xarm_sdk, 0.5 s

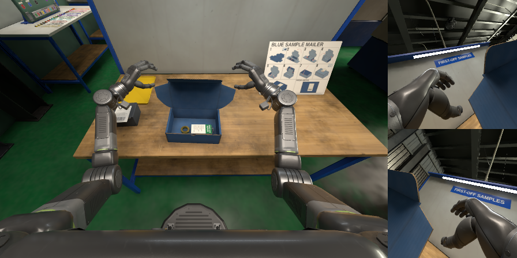R 640 -195 1079, 64 63 -44, 39 22 89, 67, tips 15 6 125, 21 88 126, 4 88 125, -13 88 122, -28 91 109. L 644 187 1078, 63 -64 -43, -38 23 -90, 57, tips 15 -11 125, 21 -83 126, 4 -83 125, -12 -83 122, -27 -86 109. Base. Head 0 52. Camera 74 -1 1426, 61 0 -79, 0 -100 0
right.set_servo_cartesian([639.9, -195.1, 1078.8, 116.0, -5.9, 131.6])
right.set_gripper_position(595)
right.move_thumb(15.2, 5.8, 124.8)
right.move_index(21.2, 87.8, 125.6)
right.move_middle(3.8, 88.2, 125.3)
right.move_ring(-12.5, 88.4, 121.8)
right.move_little(-27.8, 90.8, 108.6)
left.set_servo_cartesian([644.4, 186.7, 1078.4, -115.8, -6.1, -132.7])
left.set_gripper_position(502)
left.move_thumb(14.9, -11.0, 124.5)
left.move_index(21.2, -82.9, 125.7)
left.move_middle(4.4, -82.6, 125.1)
left.move_ring(-12.4, -83.1, 121.6)
left.move_little(-27.4, -85.6, 109.0)
base.move(0.0, 0.0, 0.0)
head.move(0.0, 51.6)

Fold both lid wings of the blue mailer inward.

right.set_servo_cartesian([627.9, -186.3, 1079.0, 116.0, -5.9, 129.9])
right.set_gripper_position(598)
right.move_thumb(15.2, 5.7, 124.8)
right.move_index(21.2, 88.0, 125.6)
right.move_middle(3.9, 88.6, 125.3)
right.move_little(-27.8, 90.7, 108.3)
left.set_servo_cartesian([639.9, 175.4, 1077.9, -115.9, -6.1, -133.8])
left.set_gripper_position(602)
left.move_thumb(14.9, -5.0, 124.5)
left.move_index(21.2, -87.9, 125.7)
left.move_middle(4.4, -88.6, 125.1)
left.move_ring(-12.4, -89.1, 121.6)
left.move_little(-27.4, -90.6, 109.0)
base.move(0.0, 0.2, 0.0)
